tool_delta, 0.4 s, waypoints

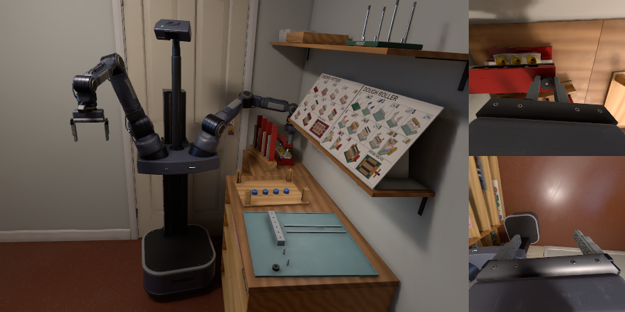R -578 422 1170, 0 100 0, -96 0 -29, 110. L 406 607 1844, 0 100 -1, -1 -1 -100, 26. Base. Camera 772, 2 37 93, 100 -7 0

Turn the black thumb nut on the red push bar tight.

R500501500500500500500 L498500500500500599489 B500500500
